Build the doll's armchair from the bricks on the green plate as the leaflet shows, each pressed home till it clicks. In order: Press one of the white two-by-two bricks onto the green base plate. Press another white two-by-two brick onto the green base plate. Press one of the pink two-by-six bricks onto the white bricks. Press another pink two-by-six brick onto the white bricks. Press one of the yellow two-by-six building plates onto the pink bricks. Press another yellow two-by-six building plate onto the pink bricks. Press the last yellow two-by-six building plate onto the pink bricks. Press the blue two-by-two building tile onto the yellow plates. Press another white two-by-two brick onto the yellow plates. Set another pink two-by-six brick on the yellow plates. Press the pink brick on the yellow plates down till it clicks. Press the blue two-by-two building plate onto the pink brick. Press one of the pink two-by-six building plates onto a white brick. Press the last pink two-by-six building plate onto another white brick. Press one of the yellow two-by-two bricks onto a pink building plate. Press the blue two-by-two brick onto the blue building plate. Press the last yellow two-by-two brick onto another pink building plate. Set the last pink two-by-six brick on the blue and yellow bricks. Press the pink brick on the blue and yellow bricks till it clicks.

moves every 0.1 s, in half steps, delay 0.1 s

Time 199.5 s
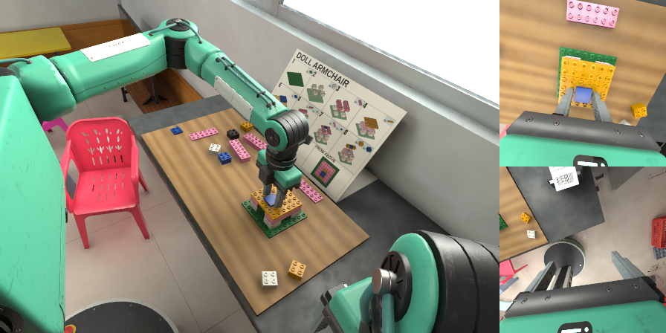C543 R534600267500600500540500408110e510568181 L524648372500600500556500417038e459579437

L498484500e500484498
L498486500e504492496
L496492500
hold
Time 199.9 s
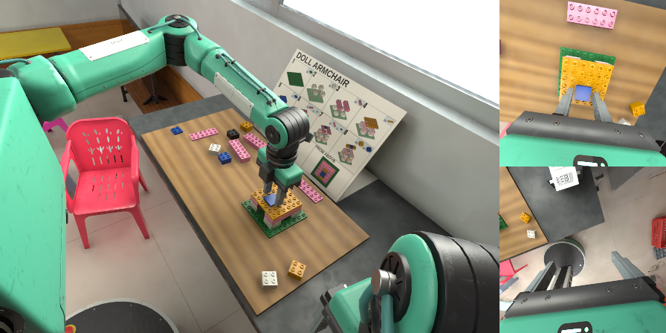C543 R533600267500600500540500408110e510569181 L524646372500600500556500417038e459577437

hold
L498498502500500500475
hold
L498498500
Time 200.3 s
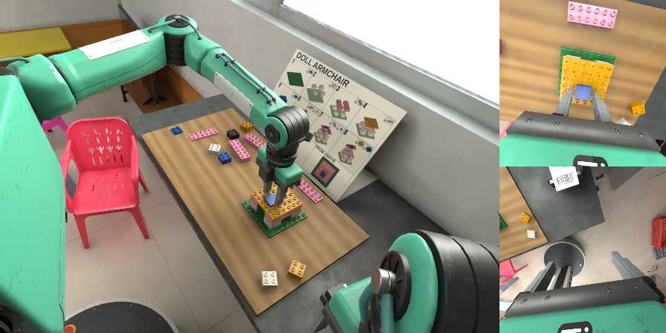C543 R533600267500600500540500408110e510568181 L524646372499600500556500417037e459577437

hold
L498500500
L496508500
L496516500
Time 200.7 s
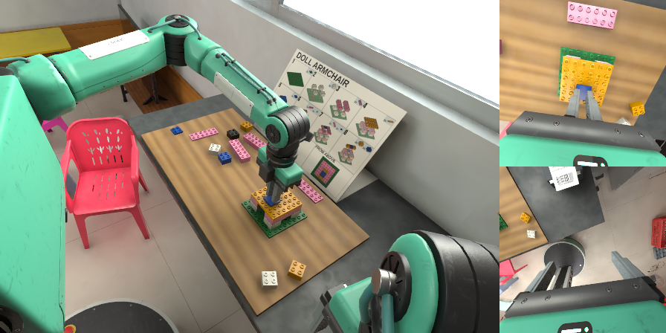C543 R533600267500600500540500408110e510568181 L524646372499600500556500417013e459577437

L496520500
L498522500
L498522500
L498522502500500500500
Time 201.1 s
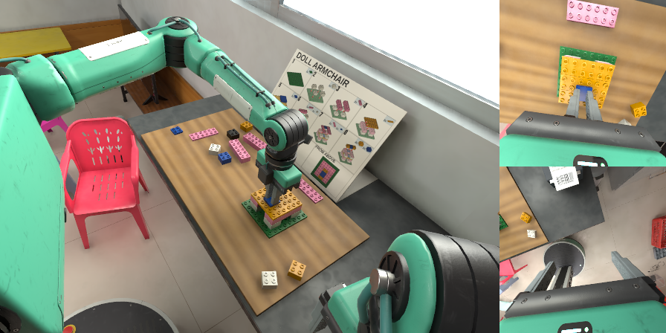C543 R533599267500600500540500408110e510568181 L524648372500600500556500417013e459578437

hold
hold
L498506502
L498490500500502500534
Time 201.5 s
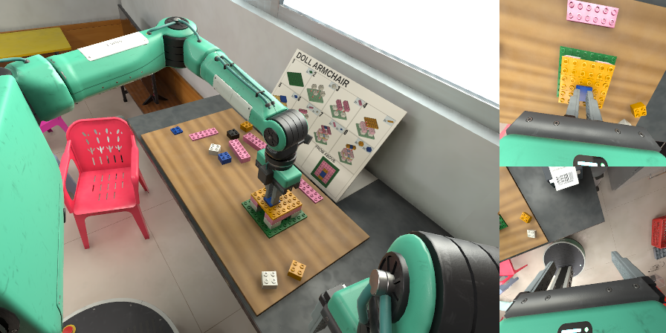C543 R533600267500600500540500408110e510568181 L524648372500600500556500417013e459578437

L497472490500508500500
L494458476500516500500
L492470450500522500500e524484474
L492490426500522500500e537488459
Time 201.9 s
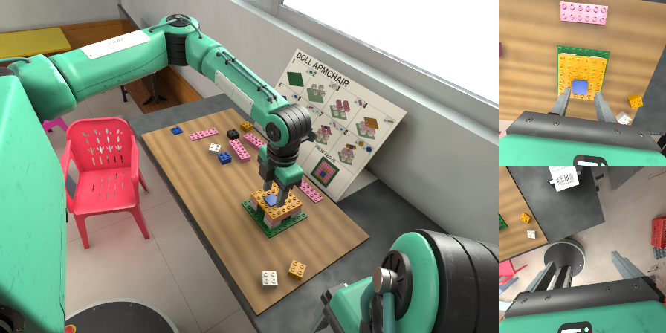C543 R534600267500600500540500408110e510568181 L524642369500600500549500413047e460576436

L495506408500520500500
L496516398500520498500
L494522394500522498500
L492524396500522500500
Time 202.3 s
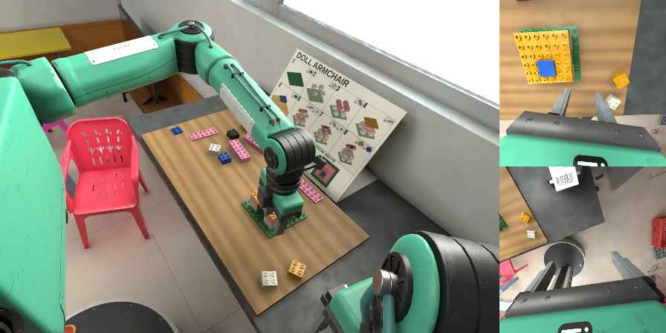C543 R534600267500600500540500408110e510569181 L523644348500600500534500406047e470575425

L492522402500522500500
L493520414500522500500e539512433
L493524438500520500500e528512448
L495528462500518498500e516516469
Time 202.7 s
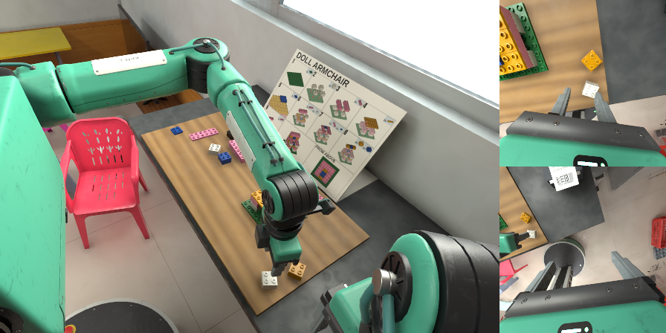C543 R534600267500600500540500408110e510568181 L522649328499600501518501402047e479579410

L497520484498512498500
hold
hold
L496498500500500500500
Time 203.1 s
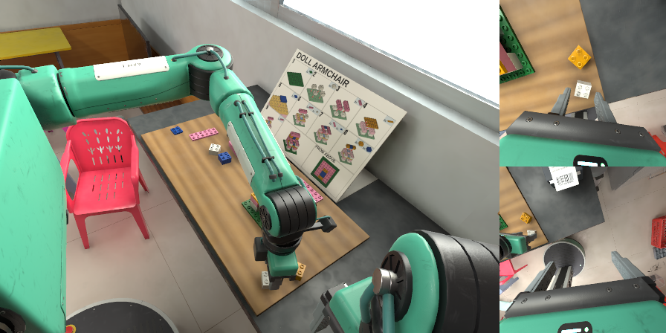C543 R534600267500600500540500408110e511569181 L522653325500600500511500401047e481581406

hold
hold
L498512502500506500500
L496526502500510500500
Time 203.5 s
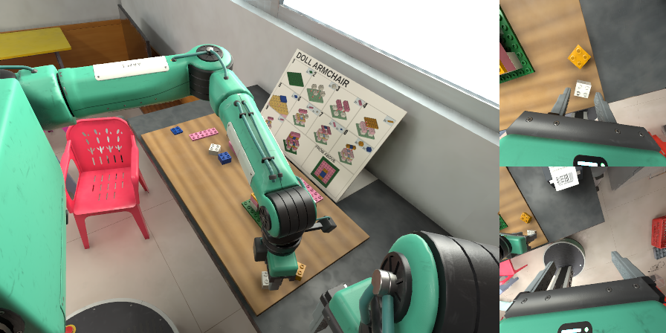C543 R533600267500600500540500408110e511569181 L522653324500600500511500401047e481581406

L496528500
L496522500500502500500
L498514500
L498508500
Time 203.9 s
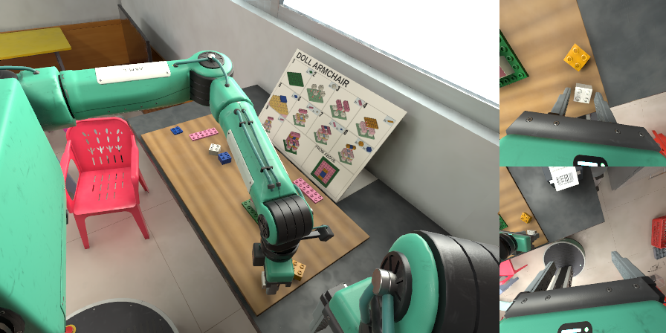C543 R534600267500600500540500408110e511569181 L522659324500600500507500400047e482584406

hold
hold
L498498502500500500460
L498498502500500500460
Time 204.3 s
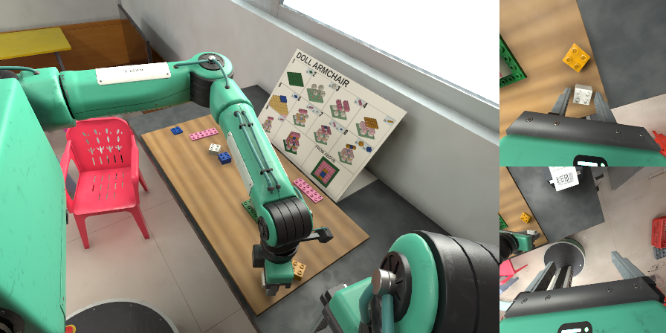C543 R533600267500600500540500408110e511569181 L522660324500600500507500400047e482585406

L498498500500500500460
hold
L496496500
L496482502
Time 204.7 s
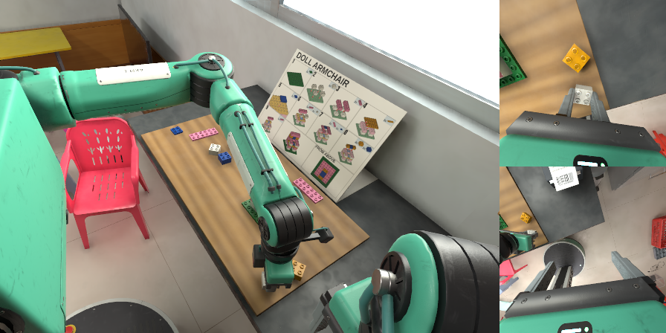C543 R533600267500600500540500408110e511569181 L522660324499600500507500400031e482585405

L498466502
L499452508500490498500
L497444518500480500500e493466513
L502450546500478500500
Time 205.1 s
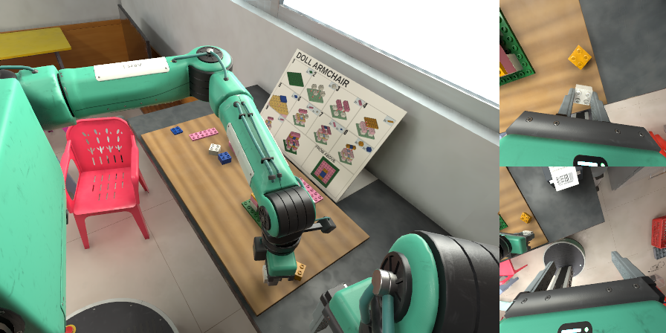C543 R534600267500600500540500408110e511569181 L522652325500600500512500401031e481582407

L504462574500478500500
L503472590500476500500
L505472592500476500500
L507474590500478500500e462484553
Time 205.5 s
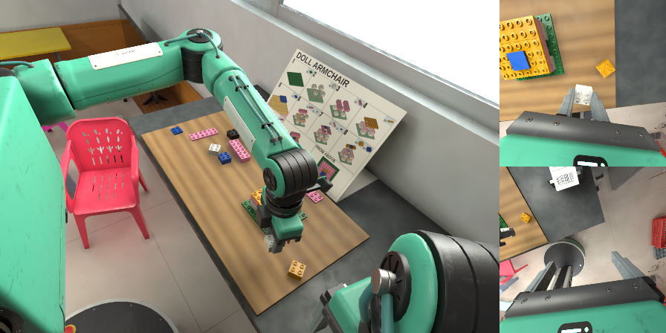C543 R533600267500600500540500408110e511568181 L523644341500600500529500404031e475577417

L505476586500478500500
L504486578500476500500
L503500564500476500500
L501514542500476500500
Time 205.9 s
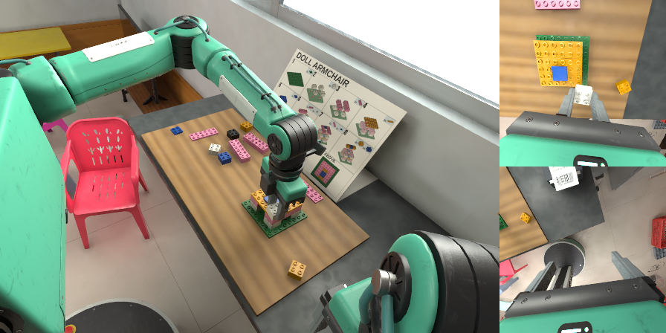C543 R533600267500600500540500408110e510569181 L525641359500600500545500411031e467574429

L500518522500478500500
L499512510
L498504504500496498500
hold
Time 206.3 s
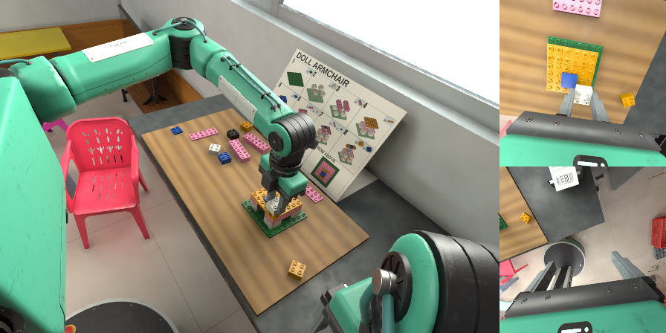C543 R534600267500600500540500408110e510569181 L525644363499600500556500417031e464576432

L496498500500500500500
hold
L500504498
L502508496
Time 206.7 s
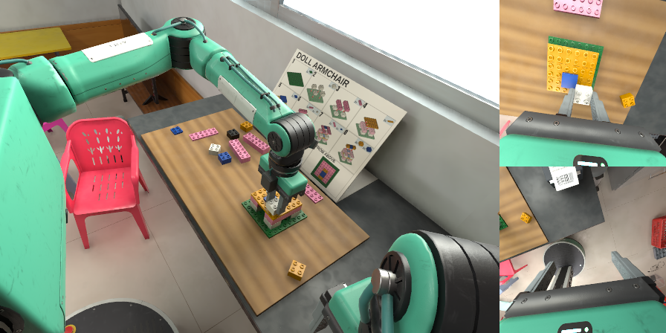C543 R533600267500600500540500408110e510569181 L525644363500600500556500417031e464576432

L500510498
L496508502
L494504504
L494500506
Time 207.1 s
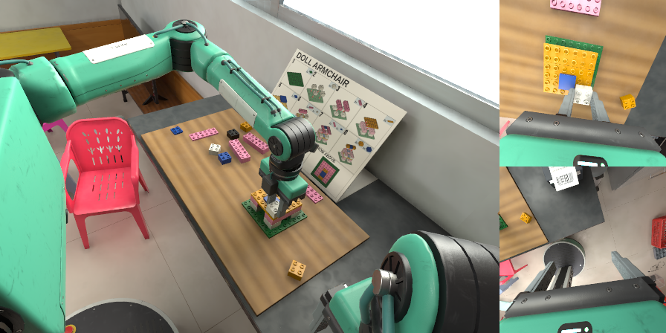C543 R533600267500600500540500408110e510569181 L526646363500600500556500417031e465577432

L498500506
L500500504
L498500500
L494500496
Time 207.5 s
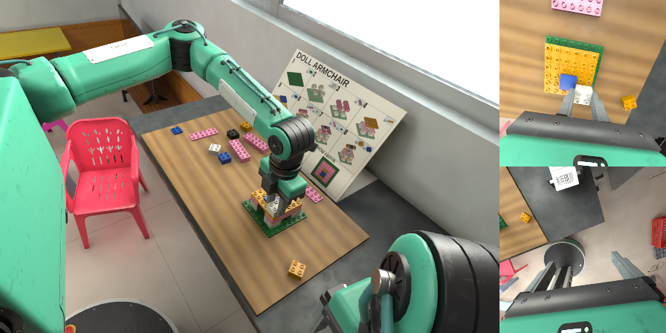C543 R533600267500600500540500408110e510569181 L526646364499600500556500417031e464578432

L496500496
L500500498
hold
L498502500
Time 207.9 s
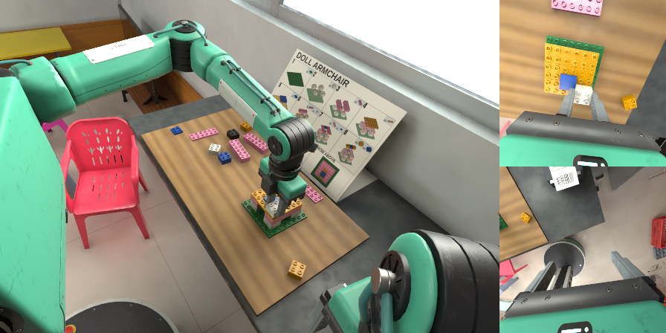C543 R533600267500600500540500408110e510569181 L525646363499600500556501417031e465578432

L498510500e502498498
L498518500e502502498
L498520500e504514498
L498522500e502516500
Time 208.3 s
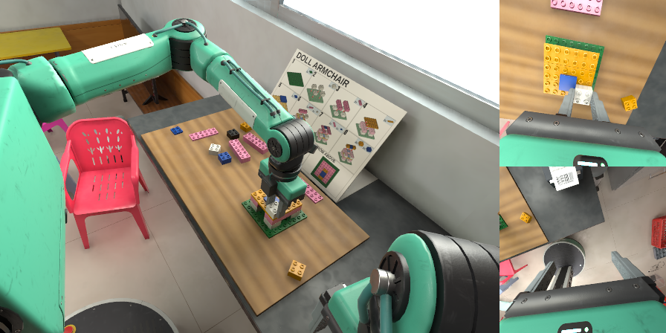C543 R533600267500600500540500408110e510569181 L525647363500600500556500417031e465577431

hold
hold
hold
hold
L498510500
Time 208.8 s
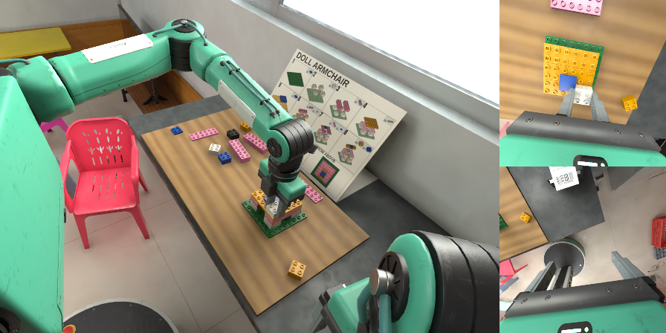C543 R533600267500600500540500408110e511568181 L525647363500600500556500417031e465577431

L496502500500500500510
L496500500500500500509
L498498500
hold
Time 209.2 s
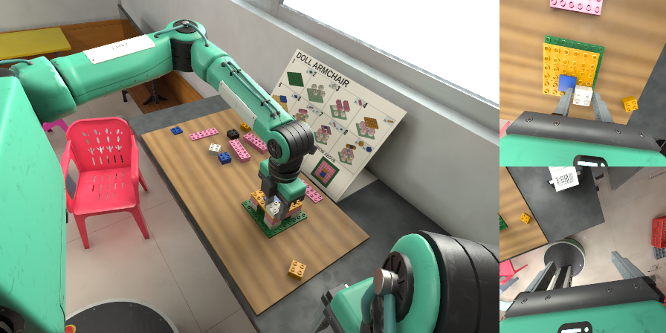C543 R534600267500600500540500408110e510569181 L526648363500600500556500417040e465577431

L496492500
L496474502
L494456506500502500508
L482452523500510500500
